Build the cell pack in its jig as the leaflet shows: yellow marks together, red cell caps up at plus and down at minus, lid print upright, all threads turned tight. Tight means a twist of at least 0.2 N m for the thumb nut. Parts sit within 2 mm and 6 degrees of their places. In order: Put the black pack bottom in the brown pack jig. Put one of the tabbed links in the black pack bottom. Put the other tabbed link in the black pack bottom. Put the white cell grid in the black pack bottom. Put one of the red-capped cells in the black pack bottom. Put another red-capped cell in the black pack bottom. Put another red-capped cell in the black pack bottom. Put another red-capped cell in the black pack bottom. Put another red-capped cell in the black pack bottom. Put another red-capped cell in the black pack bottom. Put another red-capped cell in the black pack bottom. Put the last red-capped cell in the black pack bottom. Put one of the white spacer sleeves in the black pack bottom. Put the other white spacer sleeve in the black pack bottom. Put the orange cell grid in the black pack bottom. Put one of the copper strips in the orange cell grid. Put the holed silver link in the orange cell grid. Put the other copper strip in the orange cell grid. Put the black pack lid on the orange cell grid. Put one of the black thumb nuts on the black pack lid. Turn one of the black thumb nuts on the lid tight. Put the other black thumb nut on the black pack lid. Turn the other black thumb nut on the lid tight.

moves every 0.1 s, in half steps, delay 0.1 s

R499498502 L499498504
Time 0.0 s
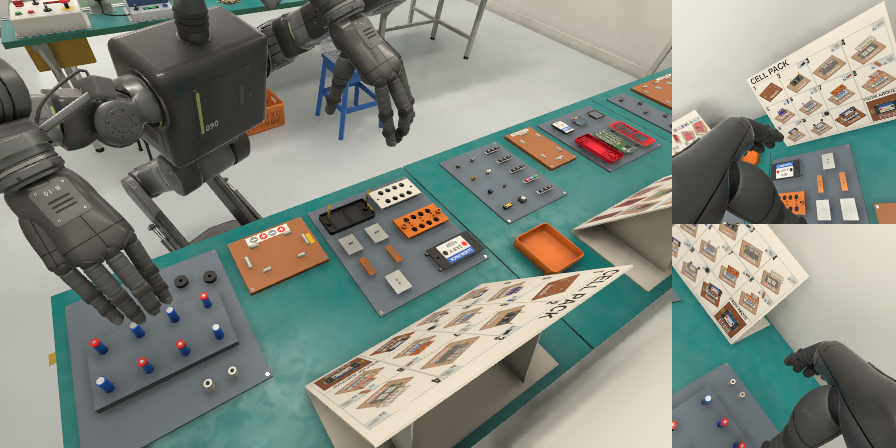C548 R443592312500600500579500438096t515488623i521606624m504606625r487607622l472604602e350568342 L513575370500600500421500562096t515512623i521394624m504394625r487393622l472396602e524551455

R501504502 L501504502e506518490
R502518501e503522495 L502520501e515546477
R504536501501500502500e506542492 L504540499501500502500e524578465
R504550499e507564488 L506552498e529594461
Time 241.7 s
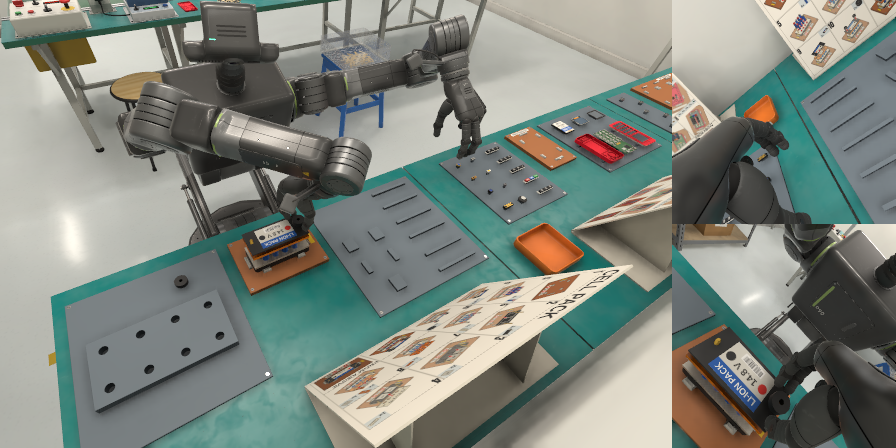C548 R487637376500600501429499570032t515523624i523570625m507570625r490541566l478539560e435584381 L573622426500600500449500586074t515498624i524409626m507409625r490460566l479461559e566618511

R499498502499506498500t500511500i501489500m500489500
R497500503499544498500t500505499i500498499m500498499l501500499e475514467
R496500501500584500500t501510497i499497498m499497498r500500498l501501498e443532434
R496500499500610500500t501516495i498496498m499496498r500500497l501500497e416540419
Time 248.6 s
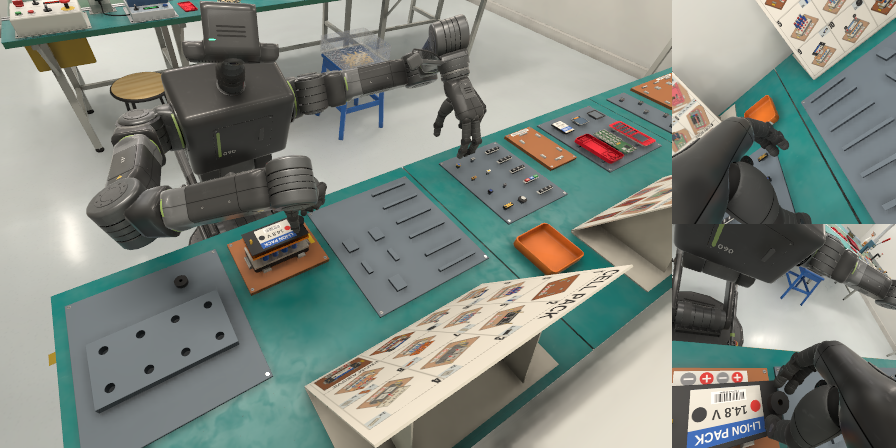C548 R487637376501600501500499600031t515524624i524569626m506570625r490540566l479539559e419615357 L573622426500600500449500586074t515498624i524409626m507409625r490460566l479461559e566618512

R496498501498432501500e544428542
R498500501499436502500e542402557
R498498501498440501500e540388574
R496496501498442501500e545390593
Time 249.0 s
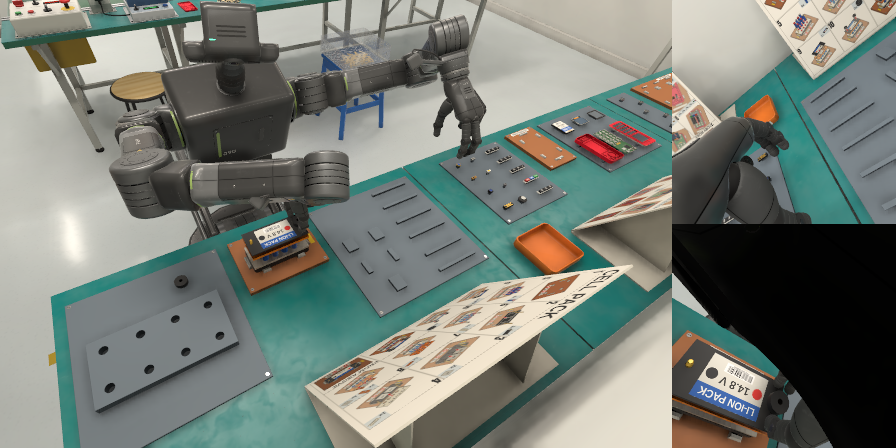C548 R487638376500600501454499589031t515524624i524569626m506570625r490540566l479539559e428601366 L573622426500600500449500586074t515498624i524409626m507409625r490460566l479461559e566618512

R496496499499452498500e544416588
R497496497500474500500
hold
hold
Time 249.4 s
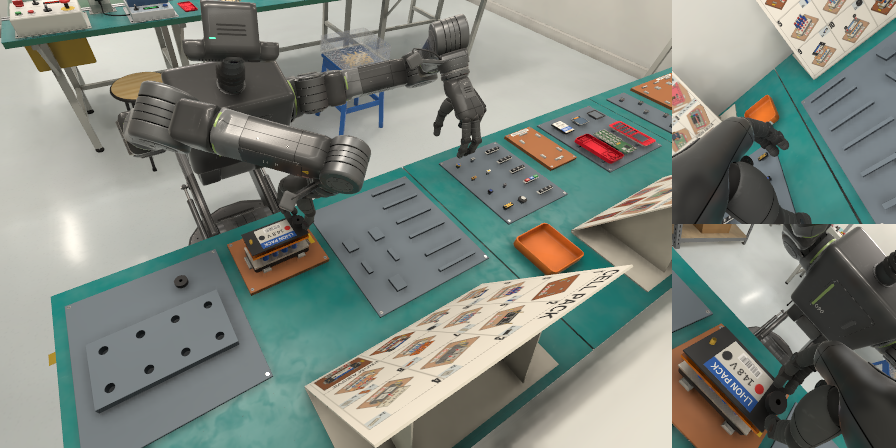C548 R487637376500600500429500570031t515524624i524569626m506570625r490540566l479539559e434584381 L573622427500600500449500586074t515498624i524409626m507409625r490460566l479461559e566618512

hold
Rt500501500i500497500m500498500
R496498501499506498500t500507500i500494500m500493500
R496500501499544498500t500510500i500494500m500490500e473512470
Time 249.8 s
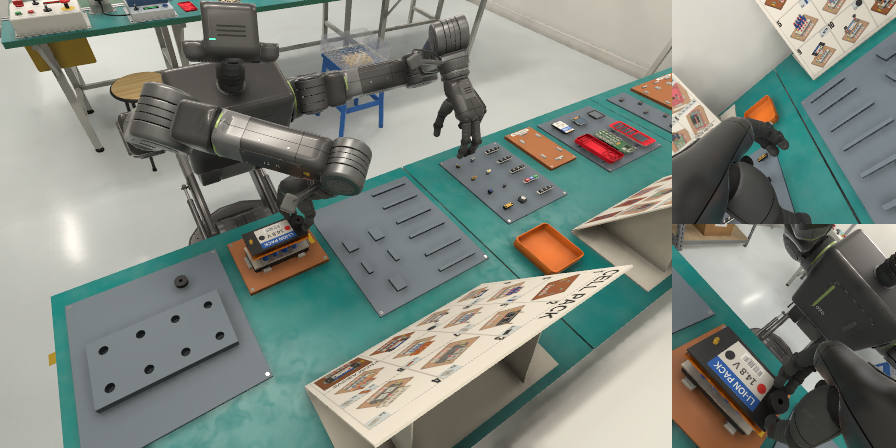C548 R487637376500600500429500570030t515524624i524569626m506569625r490540566l479539559e435584381 L573622426500600500449500586074t515498624i524409626m507409625r490460566l479461559e566618511

R496500501500586500500t500506500i500494500m500495500e442528439
R496500501500610500500t500499500i500498500m500500499e414536424
R496500501500614500500t502506498i499496498m500498498r500500499l500500499e401540425
R497498503502616499500t503513496i499494498m500494498r500500497l500500497e391540434
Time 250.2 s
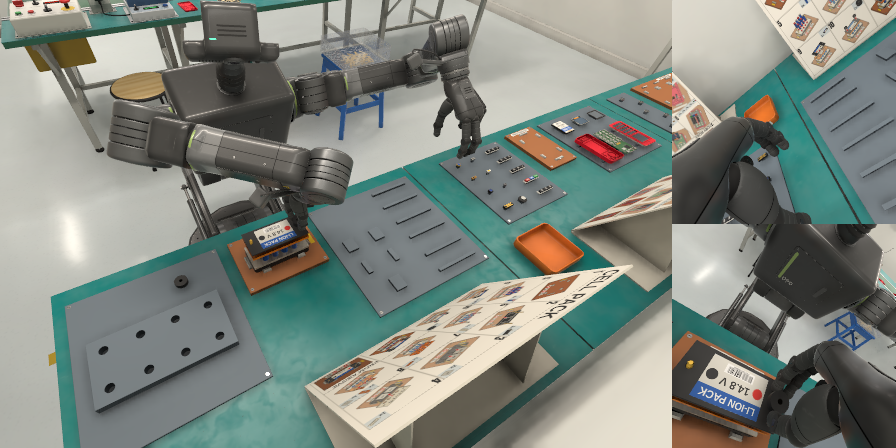C548 R487638376500600499478501598021t514528624i524563626m506564625r490540566l479539559e419589368 L573622426500600500449500586074t515498624i524409626m507409625r490460566l479461559e566618512

R499498502502618499500t503517495i499493498m500492498l501500497e390546442
R499496502501616498500i499493498r500500497e393542456
R499496502499616498500t503517495i498492497m499492497r500500497l501501498e401518477
R499496502499616498500t502516495l501500498
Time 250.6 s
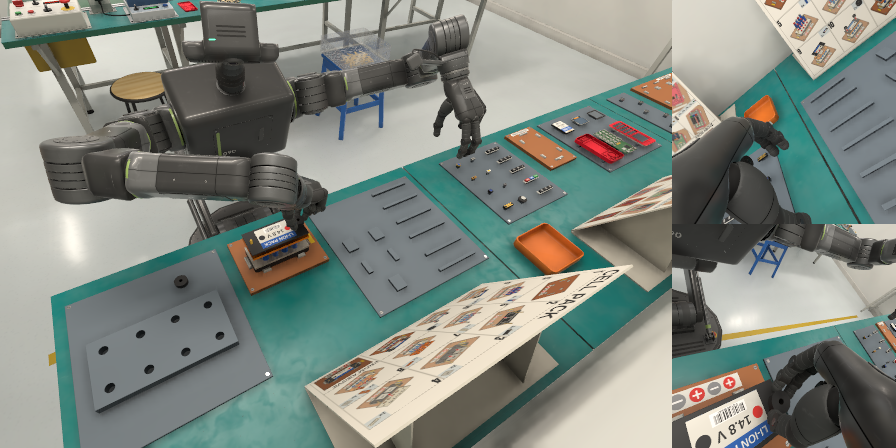C548 R487638376499600500546501589018t515530624i524562625m506563625r490540563l479539556e403595360 L573622426499600500449500586074t515498624i524409626m507409625r490460566l479461559e566618512

R499496502499616498500r500500497l500500498e423438531
R501496502499612498500i499492498l500500498
R501496502499608498500r500501497l500500498e471390578
R499496502499598498500
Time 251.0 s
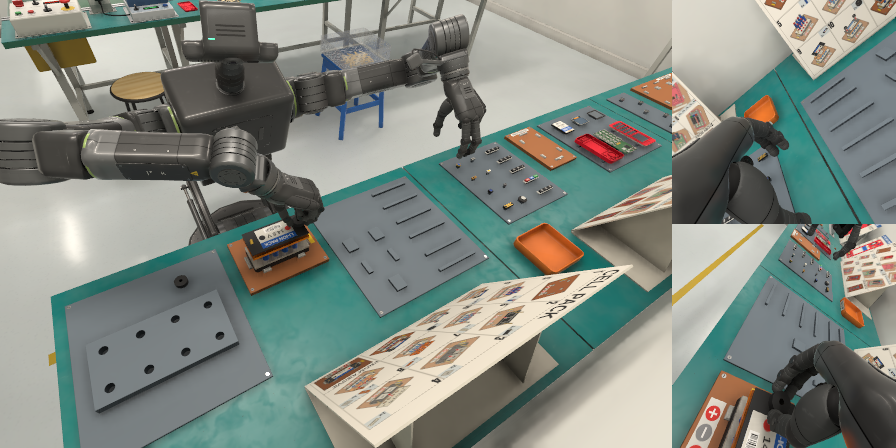C548 R487638376499600500596501529017t515530624i524562625m505562625r490540559l479540554e388586364 L573622426500600500449500586074t515498624i524409626m507409625r490460566l479461559e566618512

R499496502498586499500t503517495l500501498
R498496501498578501500r499501499l500501499e526428574
R498496501498580501500e532462543
R499496498500584500500r499501499l500501499e539482521
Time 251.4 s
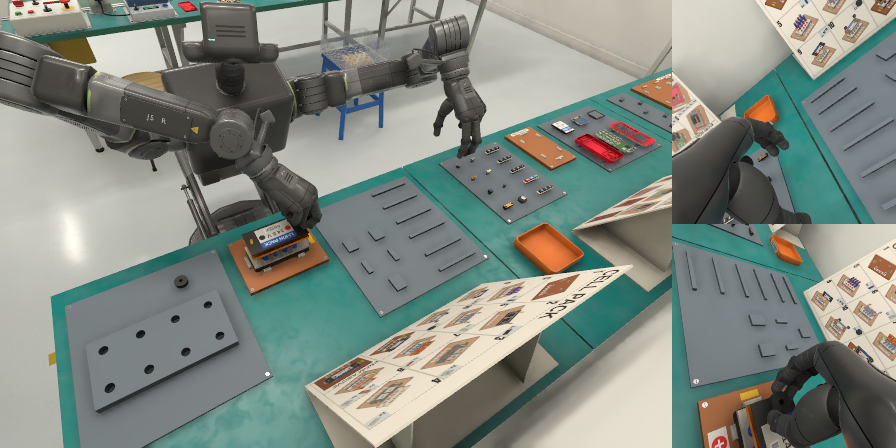C548 R487638376500600501595500469017t515530624i524561625m505562625r490541557l479540552e388566381 L573621427500600500449500586074t515498624i524409626m507409625r490460566l479461559e566618512

R499496498498590501500e555486519
R500496500498600501500e571496512
R500498500498610501500e588512497
R499498498498616501500e601532484
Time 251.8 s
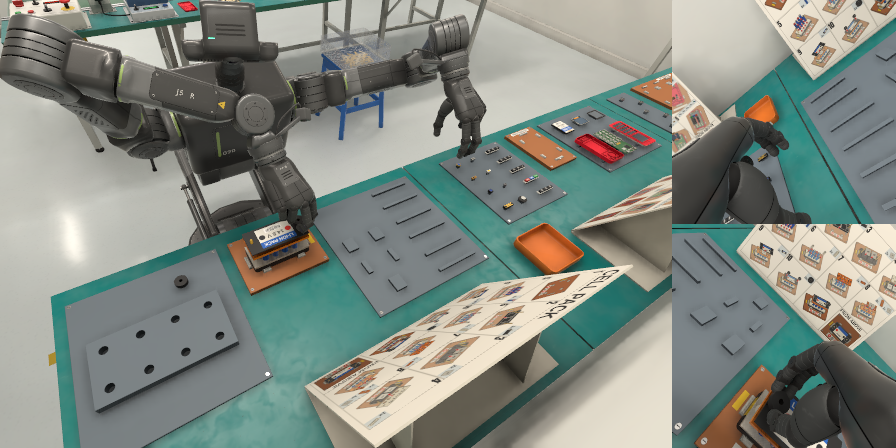C548 R488638376501600501551500414017t515530624i524561625m505562625r490542556l478541551e402565384 L573622426500600500449500586074t515498624i524409626m507409625r490460566l479461559e566618512

R499496498499616502500e605548476
R498496499501616502500e606552484
R496496499501618502500
R496496501499618502500e590530520
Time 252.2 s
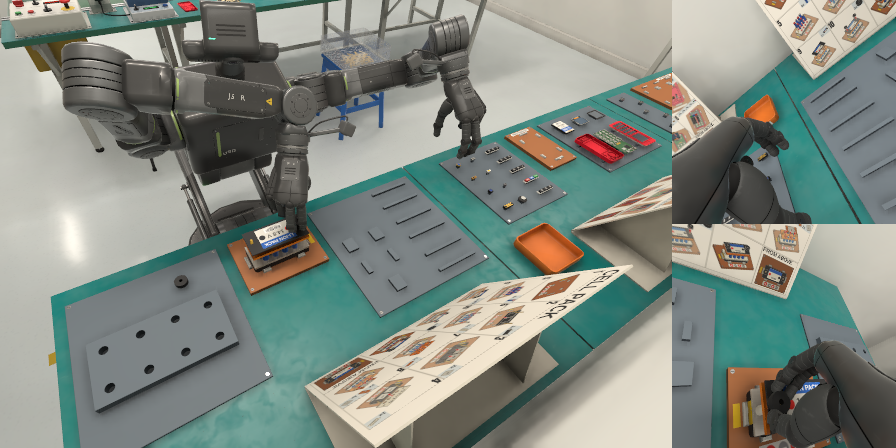C548 R488638376501600501475501403017t515530624i524561625m505562625r490542556l478541551e420573382 L573622426500600500449500586074t515498624i524409626m507409625r490460566l479461559e566618511

R497496503499618502500e583550503
R496498501501616502500e570544506
R496498499502612501500e558516532
R496496501501598502500e548494549
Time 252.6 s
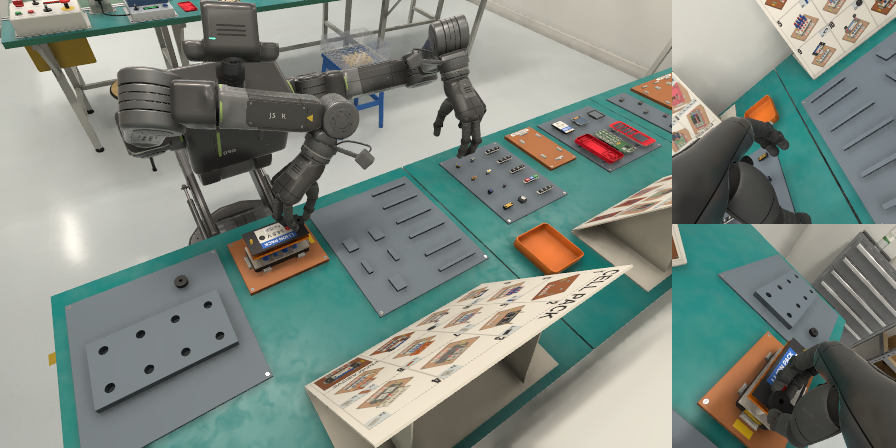C548 R488638376501600500418501443017t515530624i524562625m505562625r490542556l478541551e431579383 L573622426500600500449500586074t515498624i524409626m507409625r490460566l479461559e566618511

R494496502501584502500e539492546
R494496502501572502500e536490550
R496496501500546500500e527492540
hold
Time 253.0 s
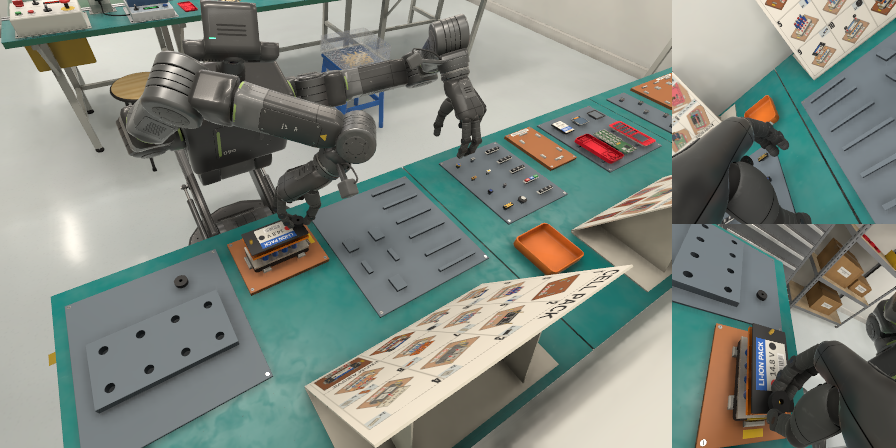C548 R487638376500600500400500506017t516530624i524562625m505562625r490542556l478541551e440576394 L573622426500600500449500586074t515498624i524409626m507409625r490460566l479461559e566618512

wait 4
R496496501
hold
hold
R496496501500498500500t500508498i499496499m500496499
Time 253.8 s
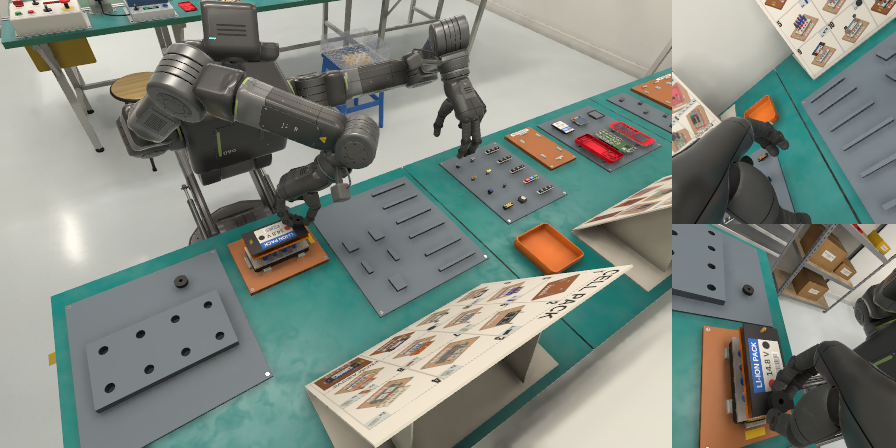C548 R487638376500600500400500509017t516530624i524562625m505562625r490542556l478541551e440576395 L573622426500600500449500586074t515498624i524409626m507409625r490460566l479461559e566618512

R496496501500494500500t500499500i500499500m500499500
R496496501500482500500i500501500m500501500e497506488
R496496501500466500500t500499500i500502500m500502500e490508478
R496498499500436500500t500499500i500502500m500503500e477510461
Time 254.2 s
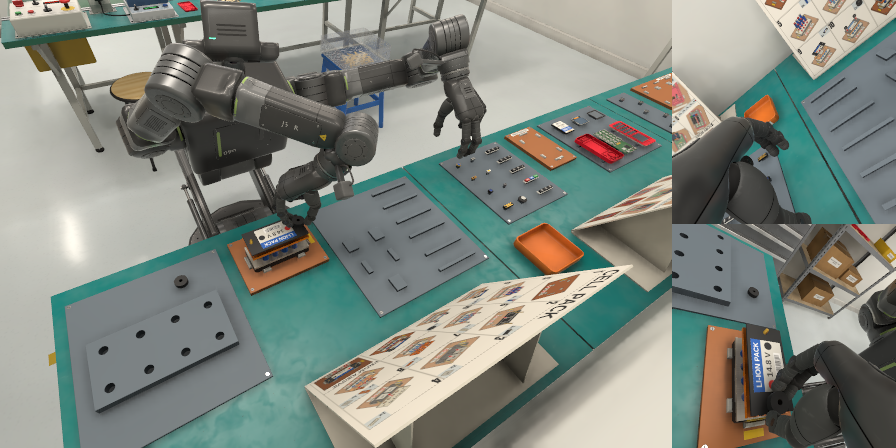C548 R487637376500600500400500497021t516528624i524563626m505564625r490542556l478541551e438576393 L573622426500600500449500586074t515498624i524409626m507409625r490460566l479461559e566618511

R498498501500408500500t500498500i500503500m500503500e464518443
R499498502499392498500t499495500i500506500m500505500r500500503l500500502e457526433
R500498500499388498500t499495500m501504500r500499504l500499503e452508453
R500498500499388498500t499498500r501497504l501498506
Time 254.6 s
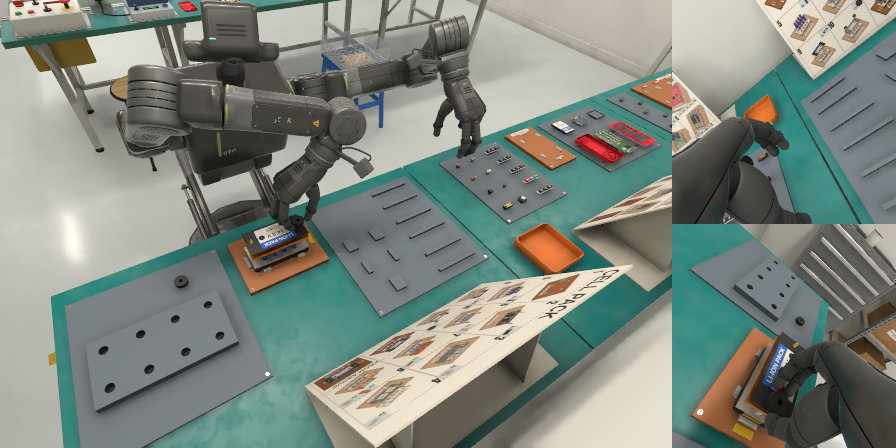C548 R487638376500600501425501434031t516523624i524569626m506569625r490542559l478541553e430579382 L573622426499600500449500586074t515498624i524409626m507409625r490460566l479461559e566618511

R499494502500388500500r500499505l500499504
R499498502500388500500r500500504l500500503
R498498501499388498500t500501500i499500500r500501503l500500502
R498500501499388498500r500500502
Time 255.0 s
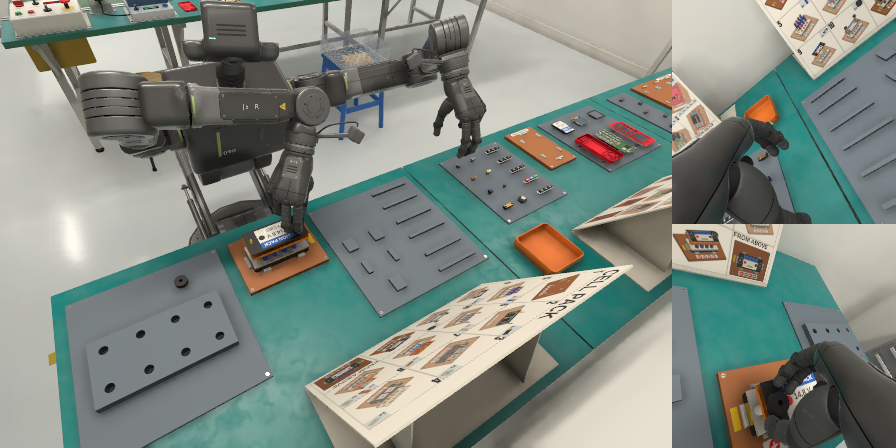C548 R488637376500600500484500401032t515523624i524570626m506570625r490540563l478540557e419577377 L573622427500600500449500586074t515498624i524409626m507409625r490460566l479461559e566618511

R497498503500388500500r500500502l501500501
R497498503500388500500l501500501e414546448
R497498503500388500500r500500501
R496498501499388498500l500499501e422566455
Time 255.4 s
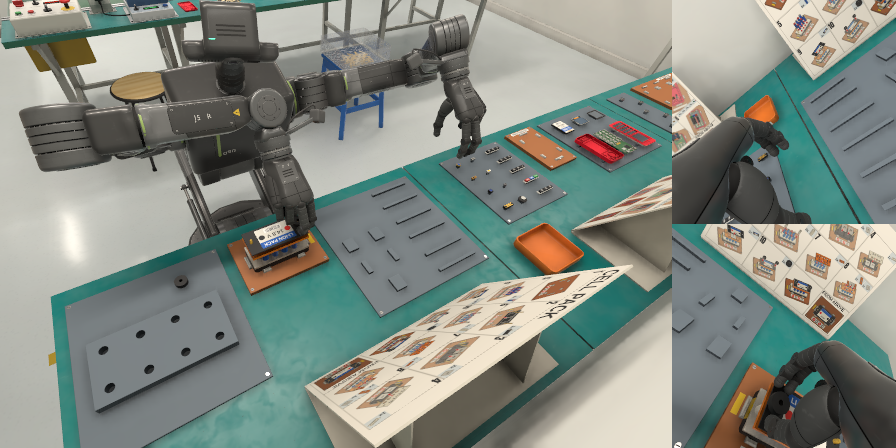C548 R488637376499600500565500424031t515524624i523570626m506570625r490541566l479540559e398587364 L573621426500600500449500586074t515498624i524409626m507409625r490460566l479461559e566618512

R496498501502388499500
R496498501502394499500
R498498501502400499500e476562471
R498500499502400499500e496558478
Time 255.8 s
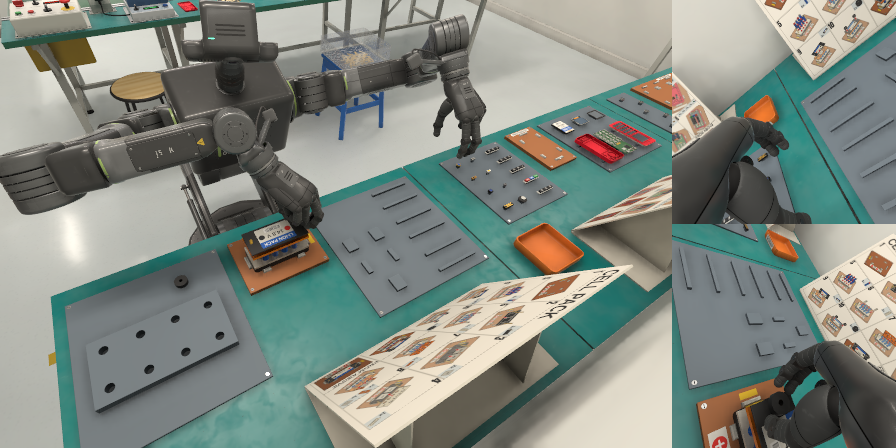C548 R487637376500600499598500480031t515524624i523570626m506570625r490540566l478539560e389597358 L573622426500600500449500586074t515498624i524409626m507409625r490460566l479461559e566618512

R498498499502396499500
R496500501502392499500e543558482
R496498501502388499500
R496498501499386498500
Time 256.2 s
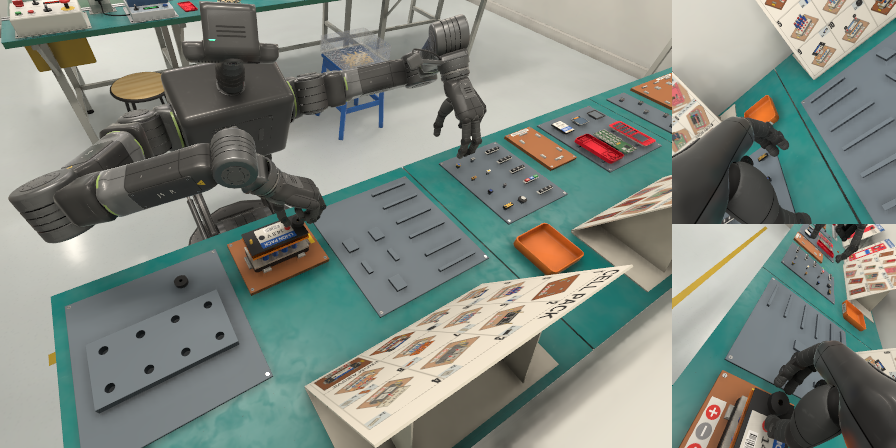C548 R487637376500600500582500557031t515524624i523570626m506570625r490540566l478539560e395611353 L573621426500600500449500586074t515498624i524409626m507409625r490460566l479461559e566618512

R498500501499386498500e597530505
R498500501500386500500
R496498501498388501500
R496498501498396501500e597486532
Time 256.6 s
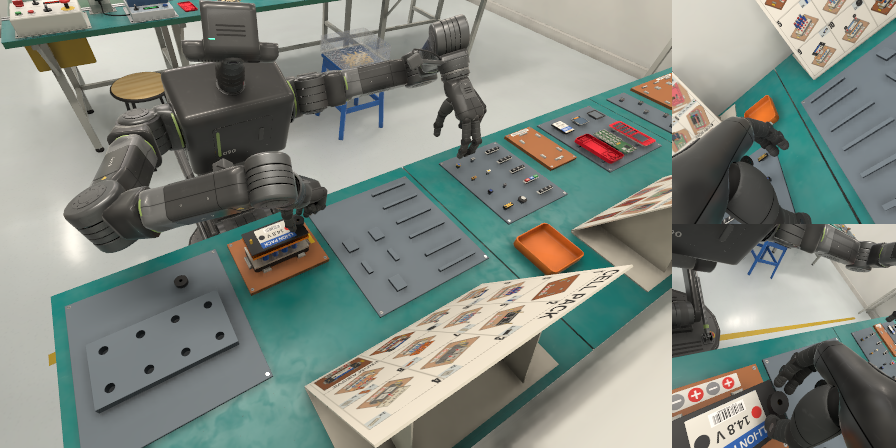C548 R487637376501600501518499598031t515524624i523570626m506570625r490540566l478539560e415616356 L573622426500600500449500586074t515498624i524409626m507409625r490460566l479461559e566618512

R498498499498416501500e571464533
R496496499499430502500e555448535
R496498501499434502500e545424544
R499498502498436501500e540398558
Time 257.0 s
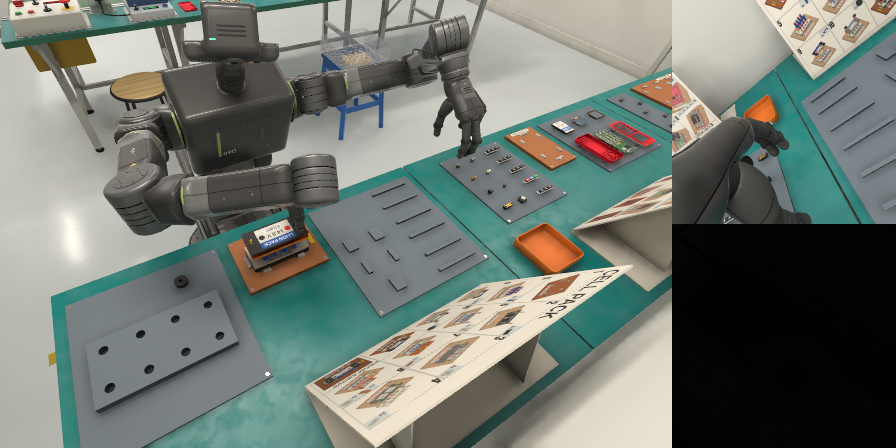C548 R487637376500600501470499595031t515524624i523570626m506570625r490540566l478539560e424610360 L573622426500600500449500586074t515498624i524409626m507409625r490460566l479461559e566618512

R498498501498438499500e543386576
R498498501499440498500e547392593
R495498497500452500500e545422585
R495498497500474500500
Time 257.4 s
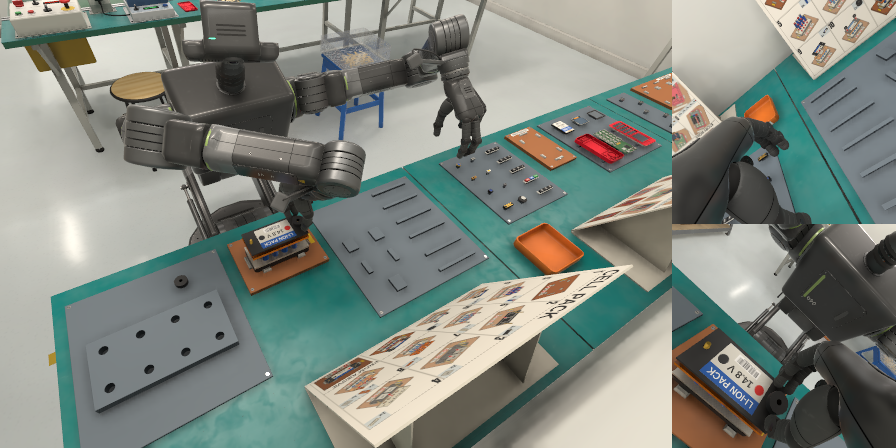C548 R487637376500600500431500572031t515524624i523570626m506570625r490540566l478539560e433585379 L573622427500600500449500586074t515498624i524409626m507409625r490460566l479461559e566618512

hold
hold
hold
hold
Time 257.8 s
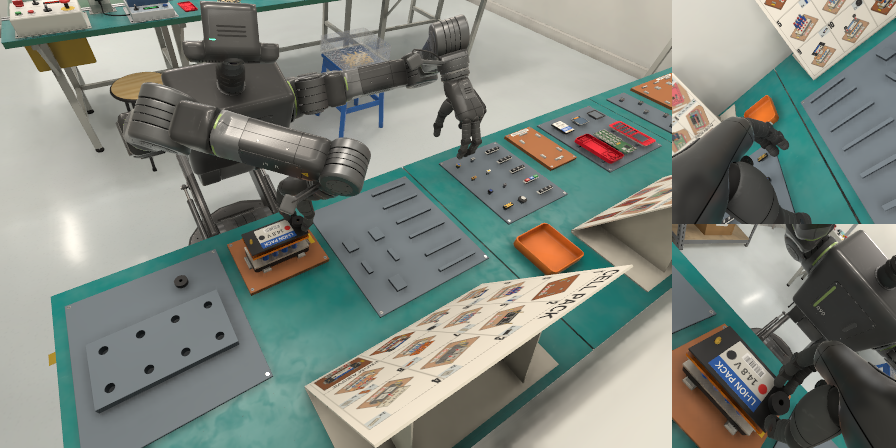C548 R487637376500600501429500570031t515524624i523570626m506570625r490540566l478539560e434584380 L573622426500600500449500586074t515498624i524409626m507409625r490460566l479461559e566618511

hold
hold
R498500501
hold
hold
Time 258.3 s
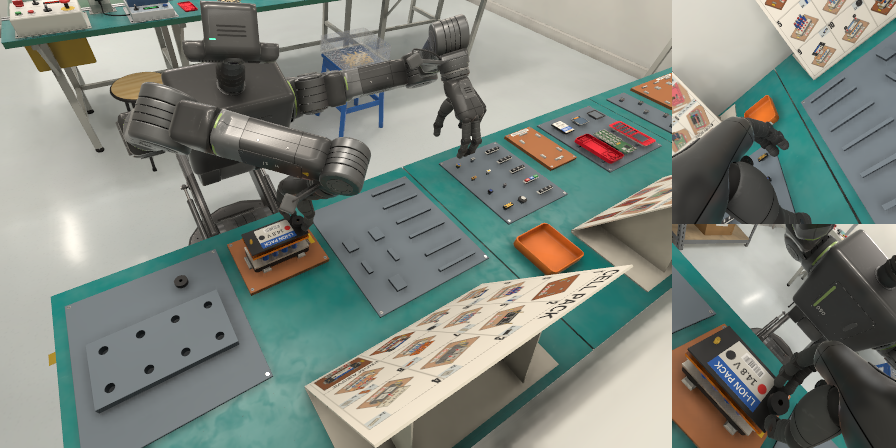C548 R487637376500600500429500570031t515524624i523570626m506570625r490540566l478539560e434584380 L573622426500600500449500586074t515498624i524409626m507409625r490460566l479461559e566618511

hold
Rt500506500i500494500m500494500
R496498501500508500500t500510500m500490500
R497498503500544500500t500505500i500493500m500494500e475518467
R497498503500586500500t500500499m500499500e442530437
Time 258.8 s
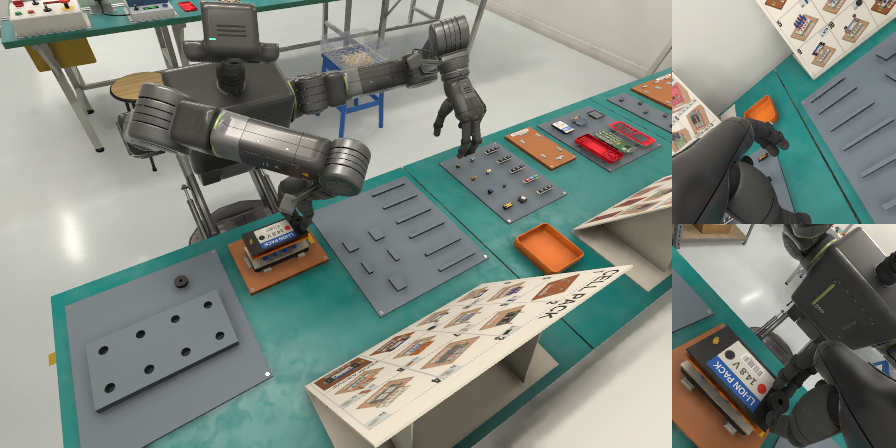C548 R487638376500600500432500573021t515529625i523565626m506564626r490540566l478539560e434584380 L573622426500600500449500586074t515498624i524409626m507409625r490460566l479461559e566618511

R496500501500610500500t501507498i500497499m500498499r500500499l500500499e415538423
R496498501500616500500t502515496i499495498m500495497r500500497l501500497e399542425
R496498501500616500500t503519494i499493497m499492496e395546433
R497496503501618498500t504518495r500500497l501501497e391546442
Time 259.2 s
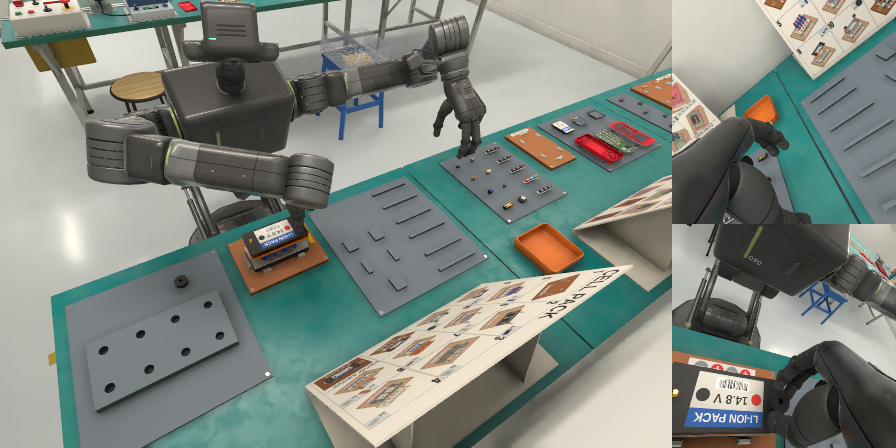C548 R487638376499600499508501600018t513530624i523563625m506562625r490540563l479539557e414592364 L573622426500600500449500586074t515498624i524409626m507409625r490460566l479461559e566618512

R497496503501618498500i499492498r500500497l501501497e394538458
R497496505501618498500
R499496504499616498500t504517495r500500497l500500498
R499496504499616498500l500500498
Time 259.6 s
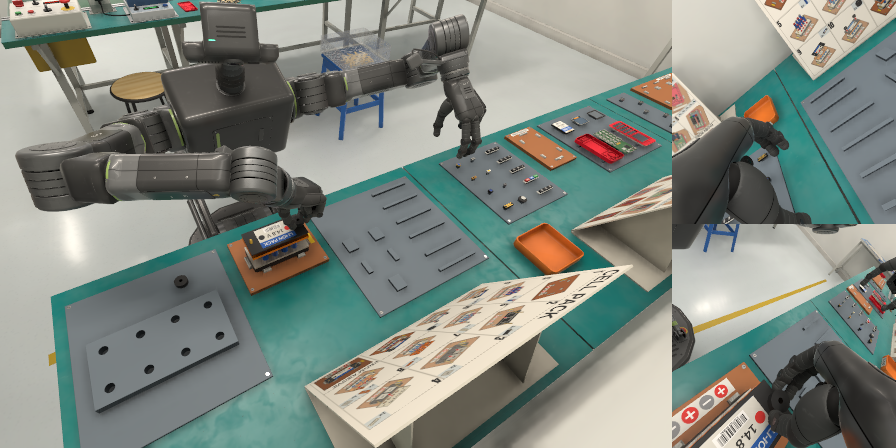C548 R487638376499600500577501564017t514530624i524563626m506562625r490540560l479540554e394594360 L573621426500600500449500586074t515498624i524409626m507409625r490460566l479461559e566618512

R499496504499612498500m500493498r500501497l500500498e448412553
R499496504501606498500
R499496502499596498500e495386592
R501496502499586498500t505518495r500501499l500501499
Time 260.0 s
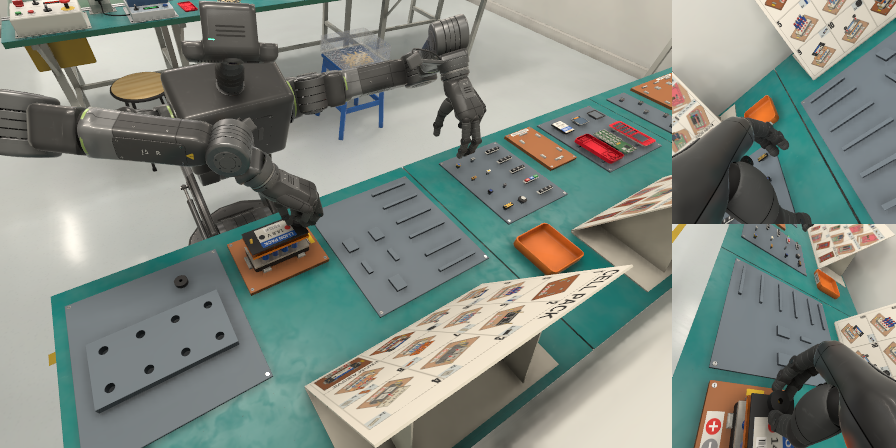C548 R487638376500600501600500503017t514530624i524562626m506562625r490541558l479540552e386580368 L573621426500600500449500586074t515498624i524409626m507409625r490460566l479461559e566618512

R501498502498578501500e526428576
R501498502498580501500e529464540
R500498500499584498500r499501499l500501499e539482521
R500496500499592498500e553484519
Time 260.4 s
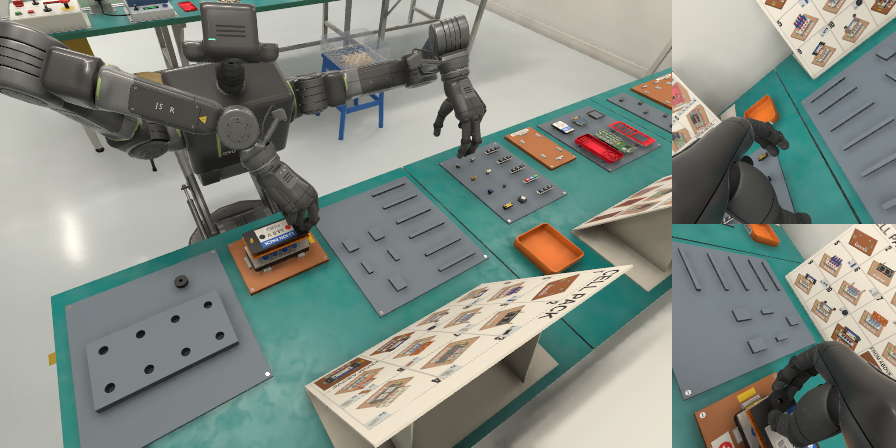C548 R487638376499600501586501450017t514530624i524563626m506562625r490542557l479541551e390566382 L573622426499600500449500586074t515498624i524409626m507409625r490460566l479461559e566619511

R501496502498600501500e571496512
R502498501498610501500e588514497
R502496499498616501500e599532484
R500496500498618501500e605550474
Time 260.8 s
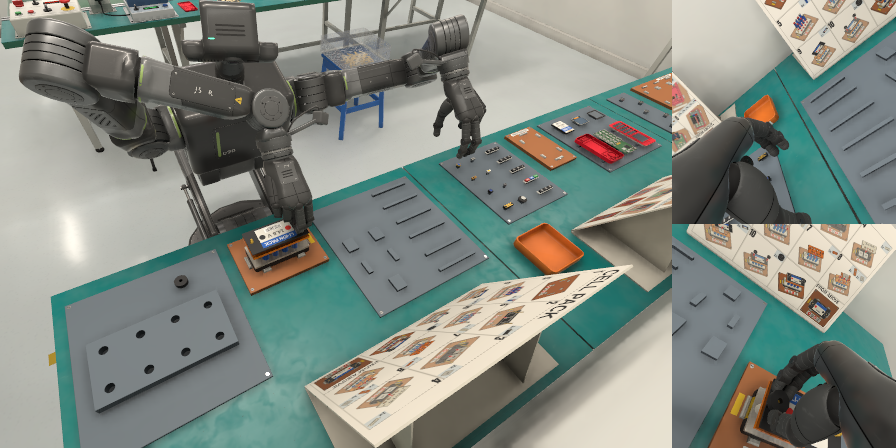C548 R487638376500600501524501403017t514530624i524563626m506562625r490542556l478542551e406566383 L573622427500600500449500586074t515498624i524409626m507409625r490460566l479461559e566618512

R498498501500618500500t505517495i498491497e605552482
R498498501500616500500
R498498501501618502500
R498498501501618502500e581550501
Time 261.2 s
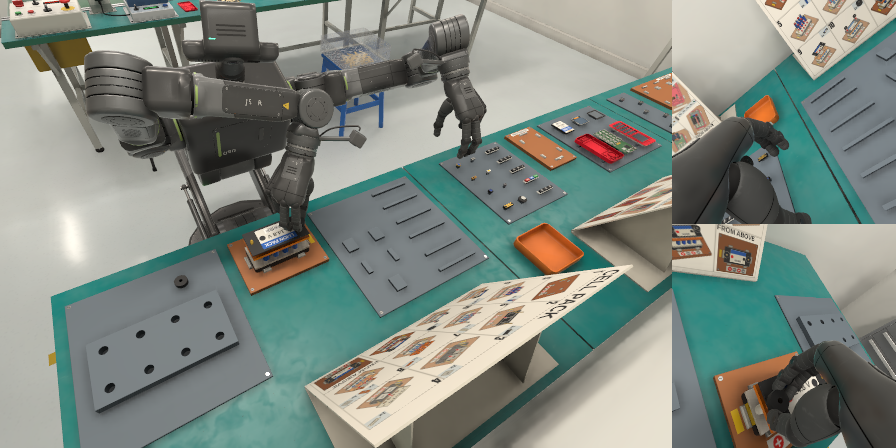C548 R487638376501600501447501415017t515530624i523563626m506562625r490542556l478542551e425574383 L573621426500600500449500586074t515498624i524409626m507409625r490460566l479461559e566618512

R498498501501616502500e569546504
R496498499501612502500e557520526
R496496501499600502500e546494548
R494498500498586501500e537490546
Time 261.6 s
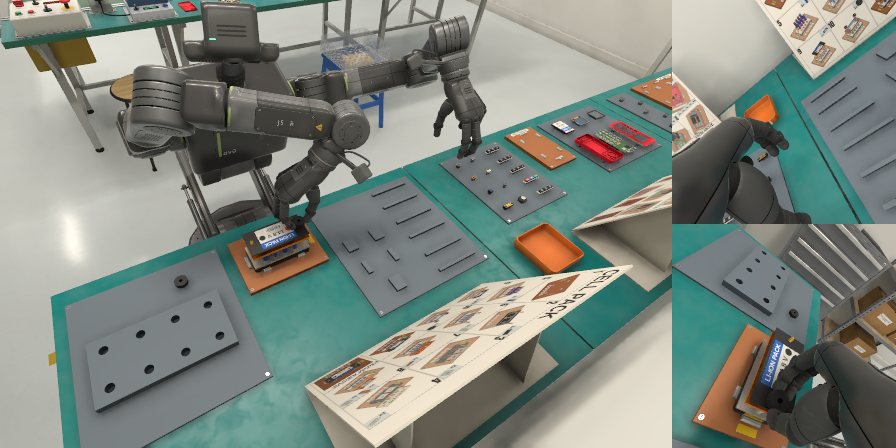C548 R487638376500600500403500475017t516530624i523563626m506561625r490542556l478542551e436578387 L573622426500600500449500586074t515498624i524409626m507409625r490460566l479461559e566618512

R496498499500572500500e535488555
R496496499500546500500e528490544
R498496499500520500500
R496496499t502517495
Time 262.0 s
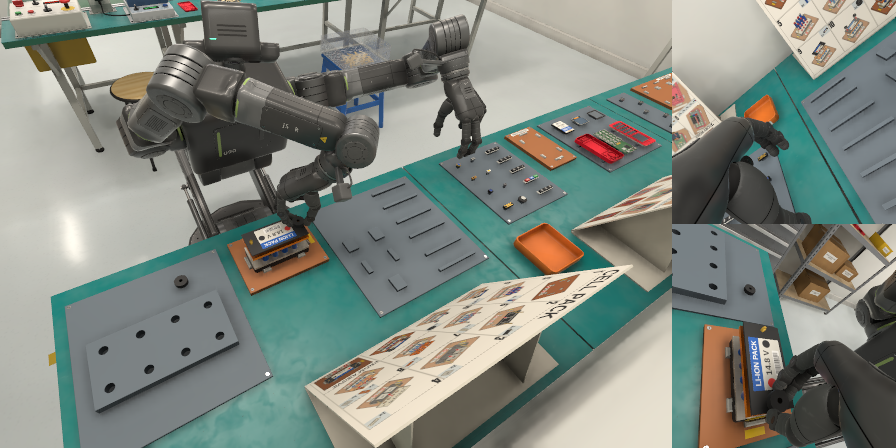C548 R487638376500600500400500509017t516530624i523563626m506561625r490542556l478542551e440576395 L573621426500600500449500586074t515498624i524409626m507409625r490460566l479461559e566618511

hold
hold
R496496499500498500500t501509498i500495499m500497499
R496496499500492500500t501500500i500499500m500499500
R496498499500480500500t500499500i500501500m500501500e497504490
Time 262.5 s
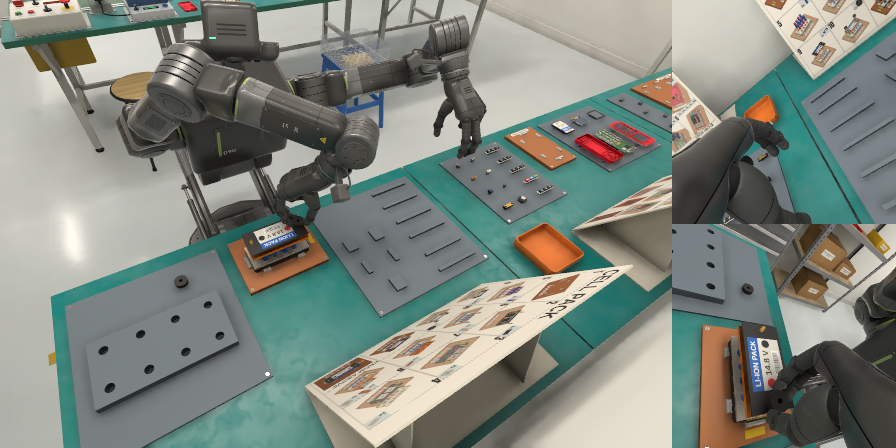C548 R487638376500600500400500509018t516530625i523563626m506561625r490542556l478542551e440576395 L573622426500600500449500586074t515498624i524409626m507409625r490460566l479461559e566618511

R498498501500466500500t500499500i500502500m500502500e490508480
R498498501500436500500t500499500i500502500m500503500e478512462
R498498501500408500500t500498500i500503500m500503500e464518443
R498498501499390498500t500495500i500505500m500507500r500500503l500499503e455524431
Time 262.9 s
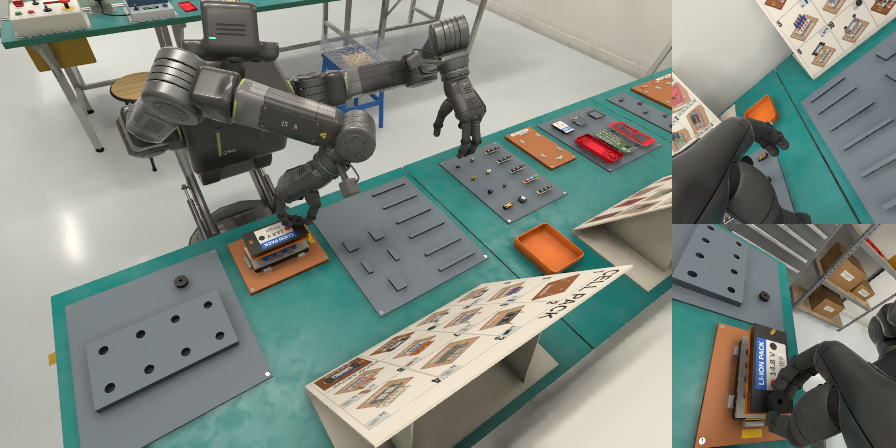C548 R487638376500600501403500476023t516527625i523566626m505564626r490542556l478542551e435577387 L573622426499600500449500586074t515498624i524409626m507409625r490460566l479461559e566618511

R500496500499388498500t499496500r500499504
R501498502499388498500t499498500i500502500m501504500r501497504l501498506e445490471
R499496502498390499500r500499505l500499503
R497498503498390499500r500499505l500500503
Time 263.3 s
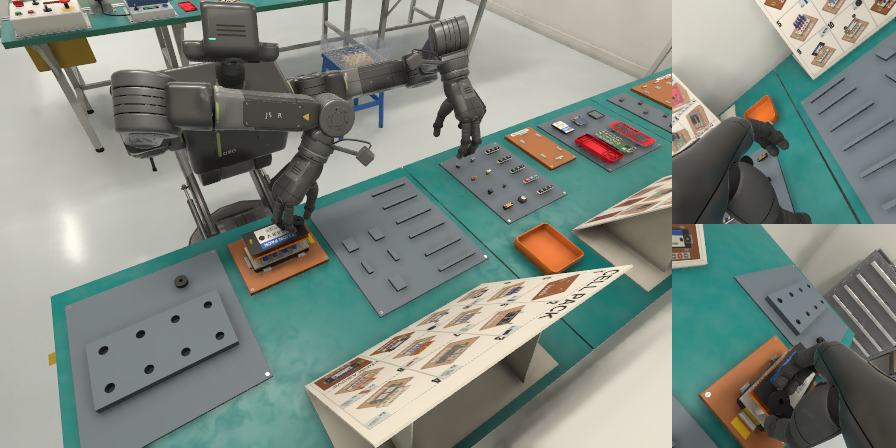C548 R488638376500600501448501415032t515523625i523570626m506570626r490540561l478540556e423577379 L573622426500600500449500586074t515498624i524409626m507409625r490460566l479461559e566618511

R498498501500388500500r500501503l500500502
R498498501500388500500r500500502
R499498502500388500500r500500502l501500502
R497498503500388500500
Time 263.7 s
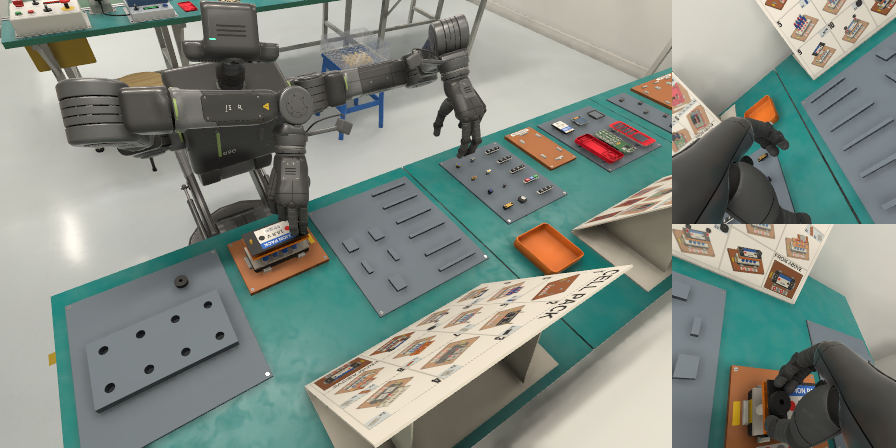C548 R488638376500600500513500401032t515523625i523570626m506570626r490541565l478540558e411579372 L573622426500600500449500586074t515498624i524409626m507409625r490460566l479461559e566618511

R497498503500390500500l501500501e413560446
R496498501502390499500
R496498501502388499500e435572459
R496500499502390499500
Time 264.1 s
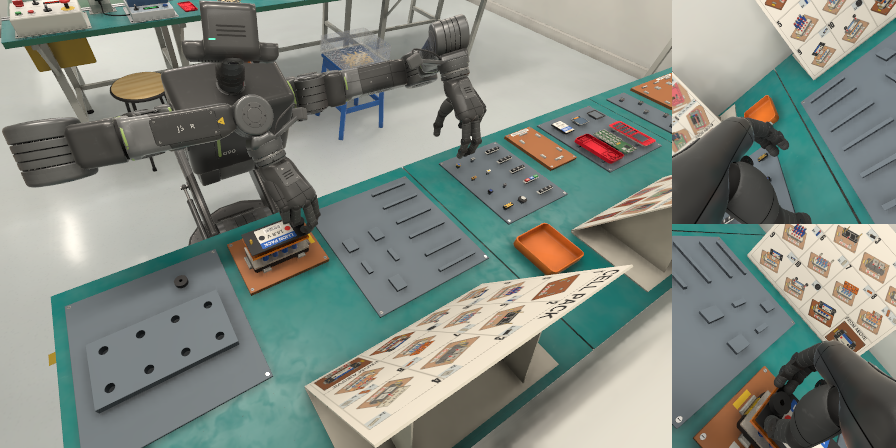C548 R488638377499600500584501446032t515523625i523570626m506570626r490540566l479540559e391594360 L573622426500600500449500586074t515498624i524409626m507409625r490460566l479461559e566618511

R496500501501392498500
R498498501502392499500e506592467
R498498501502394499500
R498500501502390499500
